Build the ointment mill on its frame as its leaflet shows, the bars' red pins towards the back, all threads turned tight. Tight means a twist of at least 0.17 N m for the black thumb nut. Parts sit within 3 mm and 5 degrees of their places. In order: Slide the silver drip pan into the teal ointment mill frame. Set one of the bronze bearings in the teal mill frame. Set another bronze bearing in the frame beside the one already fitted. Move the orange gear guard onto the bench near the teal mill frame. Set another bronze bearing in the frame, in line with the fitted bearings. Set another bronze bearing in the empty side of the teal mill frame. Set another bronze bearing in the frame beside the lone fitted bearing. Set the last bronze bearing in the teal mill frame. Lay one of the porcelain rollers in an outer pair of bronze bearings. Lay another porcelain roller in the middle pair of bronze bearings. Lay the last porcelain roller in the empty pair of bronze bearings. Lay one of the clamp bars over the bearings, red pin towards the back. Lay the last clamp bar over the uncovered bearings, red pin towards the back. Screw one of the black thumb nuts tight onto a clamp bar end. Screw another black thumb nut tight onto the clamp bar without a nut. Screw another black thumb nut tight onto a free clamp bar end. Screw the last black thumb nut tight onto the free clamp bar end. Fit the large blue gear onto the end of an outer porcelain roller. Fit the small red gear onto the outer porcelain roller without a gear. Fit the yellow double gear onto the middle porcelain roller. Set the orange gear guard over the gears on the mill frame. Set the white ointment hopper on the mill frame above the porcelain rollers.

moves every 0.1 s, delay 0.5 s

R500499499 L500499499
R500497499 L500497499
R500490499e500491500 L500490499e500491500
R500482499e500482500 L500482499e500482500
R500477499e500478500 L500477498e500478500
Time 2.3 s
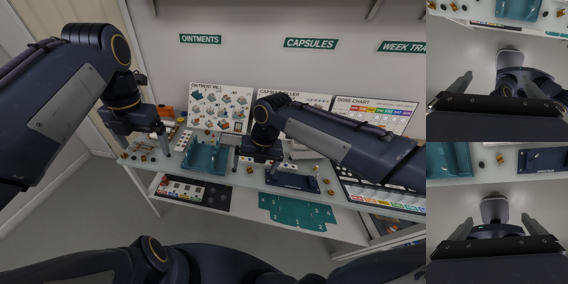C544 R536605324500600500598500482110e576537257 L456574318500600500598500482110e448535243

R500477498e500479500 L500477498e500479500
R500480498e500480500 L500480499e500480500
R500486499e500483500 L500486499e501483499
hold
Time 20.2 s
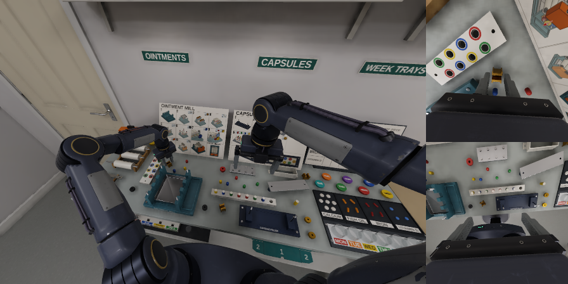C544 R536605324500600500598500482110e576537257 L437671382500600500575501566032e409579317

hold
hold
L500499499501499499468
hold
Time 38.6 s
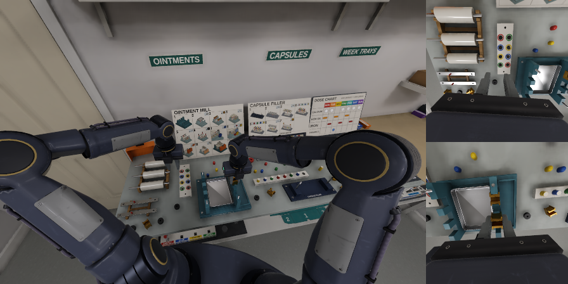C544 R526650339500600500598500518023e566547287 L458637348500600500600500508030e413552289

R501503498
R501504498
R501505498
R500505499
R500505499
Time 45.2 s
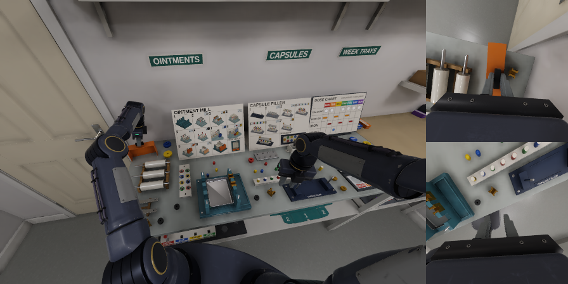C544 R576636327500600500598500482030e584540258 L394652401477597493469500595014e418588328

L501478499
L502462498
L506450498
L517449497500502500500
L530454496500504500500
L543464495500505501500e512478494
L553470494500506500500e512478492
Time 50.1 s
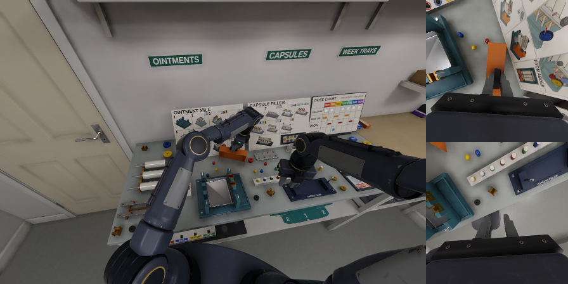C544 R576636327500600500598500482030e584540258 L530650389476597507526500597014e485587333

L499502499
L499502499
L499499499
hold
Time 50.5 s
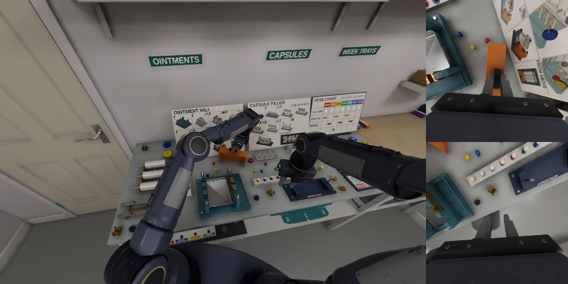C544 R576636327500600500598500482030e584540258 L529652389476597506526501597014e485588333

hold
hold
hold
hold
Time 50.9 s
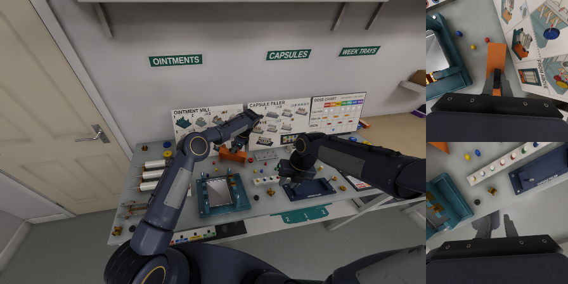C544 R576636327500600500598500482030e584540258 L529652389476597506526500597014e485588333

L499499499500500500511
hold
hold
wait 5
R499511506500486500503 L499492499
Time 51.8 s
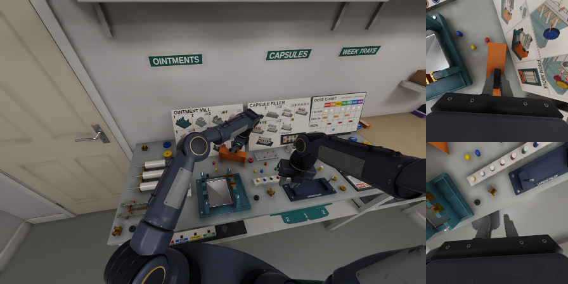C544 R576636327500600500598500482030e584540258 L529652389476597506526501597023e485588333

R498524514500470500500 L497484498500501499500
R498534520500459500500 L487480492500504498500
R497539522500455500500 L475480484500508497500
R497541518501463500500 L463484475499511496500
R498542512501473500500 L455489469498514496500
R499536506501485500500 L452491466497515495500e436471485
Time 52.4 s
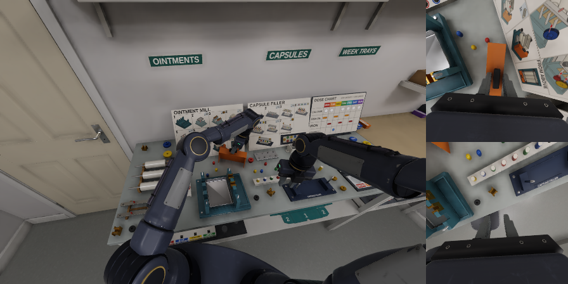C544 R576638328500600500600500490030e584540260 L529651389476597506526501597025e485588333

R499527501501495500500 L452492467497515495500e439477481
R499515499 L451493466496516495500
L451493465496516496500
R500500499 L450493465496516496500
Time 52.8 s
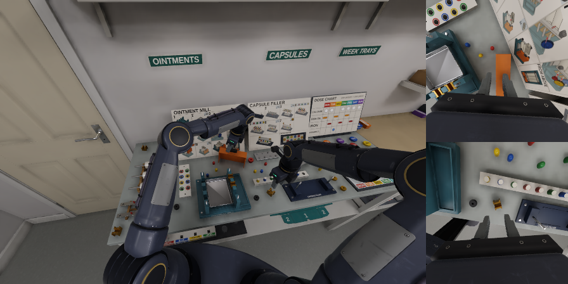C544 R575657337500600500585500553033e587550280 L517643381482598508539500592025e461570329

L450494465496516496500
R500499499 L452494467495516496500e462486459
L456494470495515497500e470488460
L468496477497510498500
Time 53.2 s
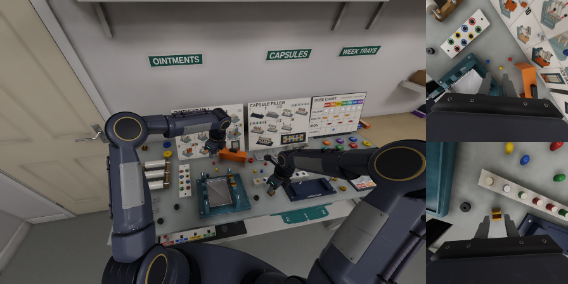C544 R575667339500600500580500560033e588553285 L497640367491599507559500580025e437560317

L479497485498507498500
L491498493
L497499497
hold
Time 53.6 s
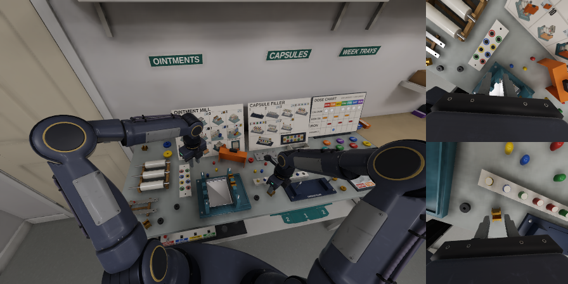C544 R575667339500600500580500560033e588553285 L476637352498600503577500564025e420552299

hold
hold
hold
L500500500
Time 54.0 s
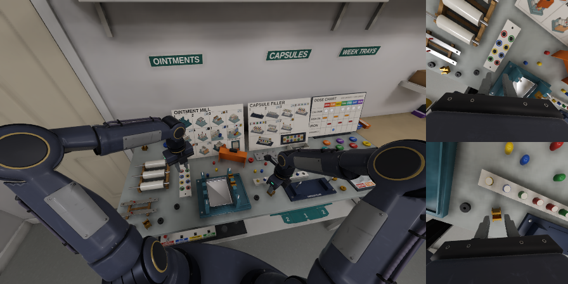C544 R575667339500600500580500560033e588553285 L468636347501600501582499557025e418550292

L501500500
hold
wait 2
R500501499
R500504499
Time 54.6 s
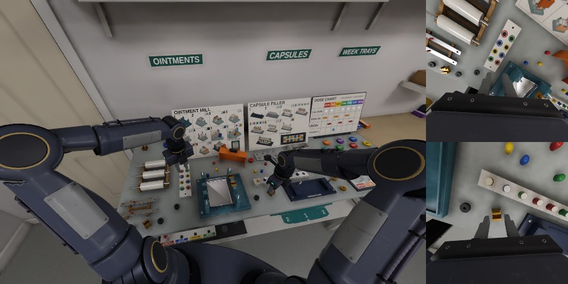C544 R575667339500600500580500560033e588553285 L468637347500600500582500557025e418550292

R500508499
R500511499
R500512498
R500512498
R500509499
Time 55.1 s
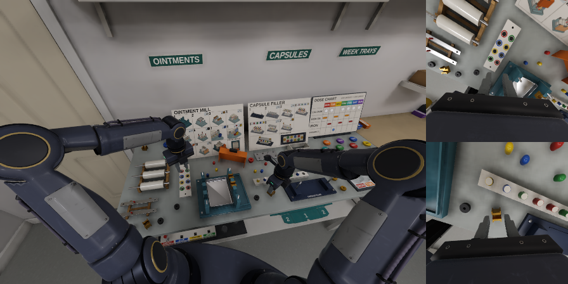C544 R575668339500600500580500560033e588553285 L468637347500600500582500557025e418550293

R500505500
hold
R500500499
R500499499500500499467
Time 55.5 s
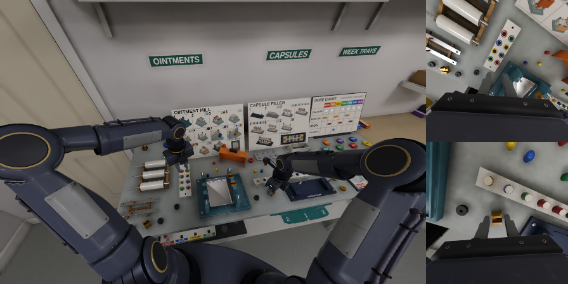C544 R575673338500600500580500560033e588555288 L468637347500600500582500557025e418550293

hold
hold
hold
hold
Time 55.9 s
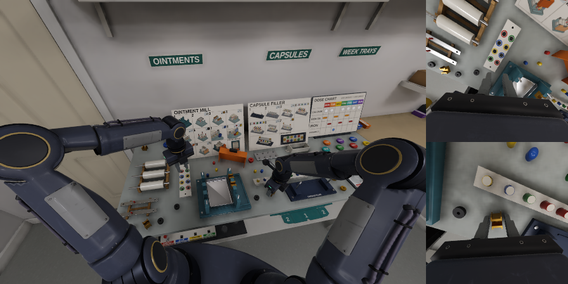C544 R575675339500600500580500560033e588556290 L468637347500600500582500557025e418550293

hold
hold
hold
R500491499
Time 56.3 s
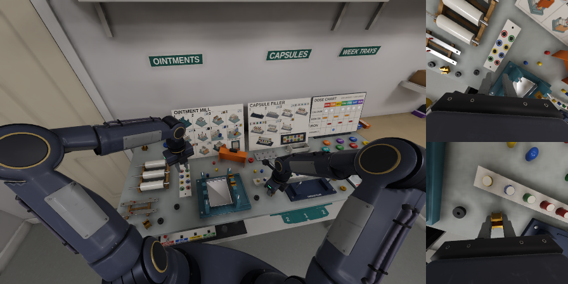C544 R575675339501600500580499560023e587556290 L468637347500600500582500557025e418550293

R499479499
R497462498
R494451498500501501500
R482452495500505500500
R467459493500509500500
R454468490499513500500
R446476488499516500500
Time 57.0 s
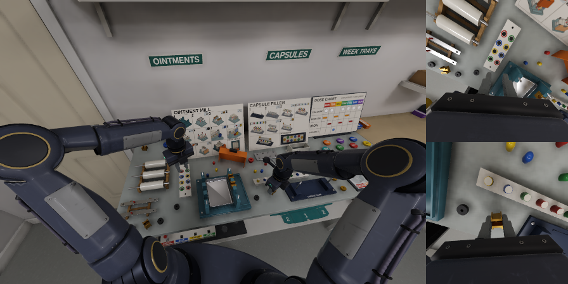C544 R575669338501600500580499560023e587554287 L468637347500600500582500557025e418550293

R440481487500517500500
R440485487500517500500
R444494487500516501500
R450504489500514501500
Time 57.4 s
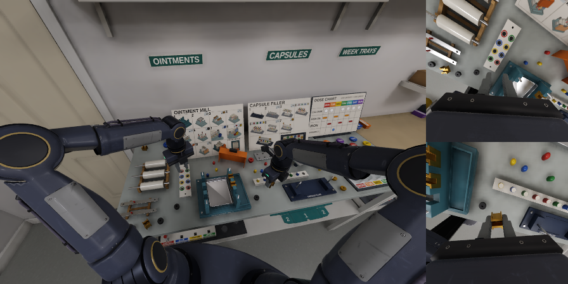C544 R564650337501600501586499552023e584546276 L468637347500600500582500557025e418550293

R470516493500509501500
R488523497
R499516499
R502505499
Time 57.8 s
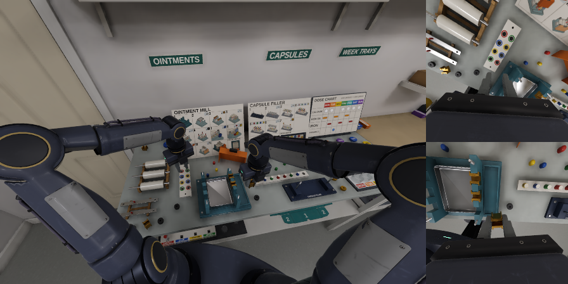C544 R539642331501600500596499528023e574542275 L468637347500600500582500557025e418550293

hold
hold
hold
hold
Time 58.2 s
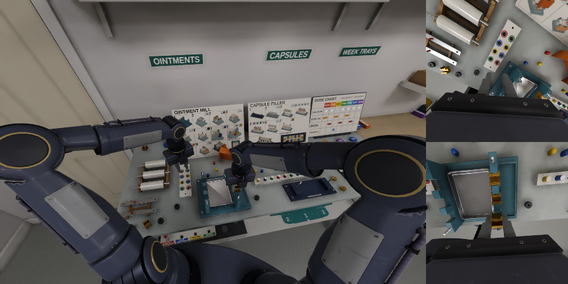C544 R527650329500600499598500518023e566543280 L468637347500600500582500557025e418550293

R501501499
R501502499
R501503499
R501504498
R501504498
R500504499
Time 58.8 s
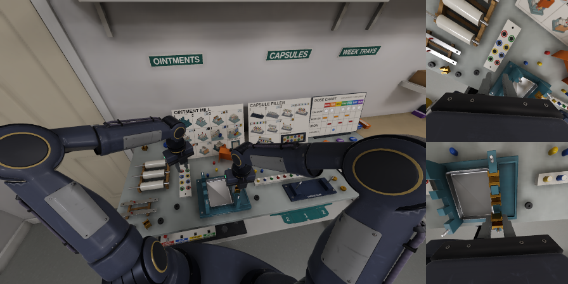C544 R528650329500600500598500518023e566543280 L468637347500600500582500557025e418550293

R500504499
R500505499
R501505499
R501504499
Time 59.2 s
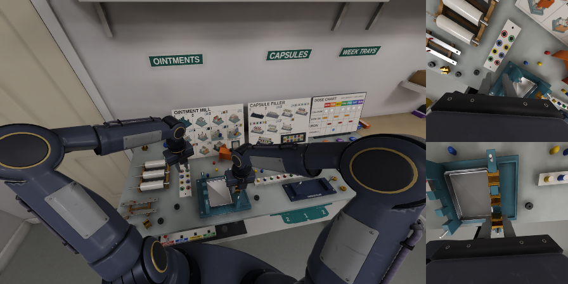C544 R528652329500600500598500518023e566544281 L468637347500600500582500557025e418550293

R500504499
R500504499
R500504499
R500504499
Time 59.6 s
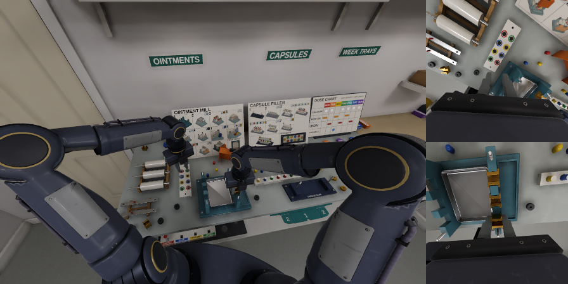C544 R528654329500600500598500518023e565545283 L468637347500600500582500557025e418550293

R501504499
R501504499
R500503499
hold
